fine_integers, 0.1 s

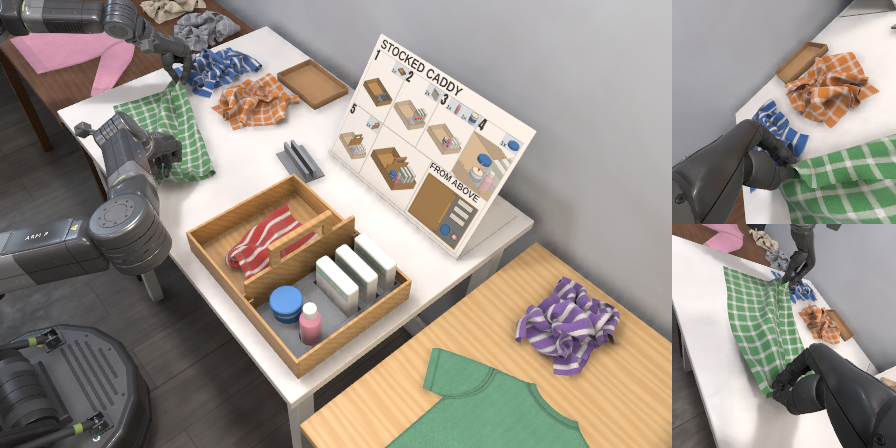R 495 -59 886, 0 0 -100, 83 56 0, 0, tips 16 37 125, 24 48 125, 6 48 126, -10 43 56, -22 42 51. L 695 201 903, 0 0 -100, -99 10 0, 0, tips 13 -36 125, 24 -47 125, 7 -50 127, -10 -43 56, -22 -42 51. Base. Camera 200 -1038 1805, 41 51 -76, 78 -63 1
49479,-5928,88598,-14763,-27726,-40,0,1599,3706,12485,2376,4774,12489,638,4824,12598,-1002,4266,5593,-2180,4220,5096,69488,20140,90283,-21022,23328,-40,0,1289,-3581,12541,2426,-4730,12473,678,-5034,12683,-1032,-4307,5623,-2177,-4166,5106,0,0,0

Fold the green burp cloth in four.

49480,-5937,88594,-14763,-27730,-33,0,2008,7641,10335,1744,3019,11569,341,2881,11272,-1015,4296,5580,-2110,4131,5117,69491,20134,90284,-21026,23335,-39,0,1589,-4281,12141,2426,-5530,12573,678,-5634,12483,-932,-3907,6023,-2177,-4066,5406,2,3,0
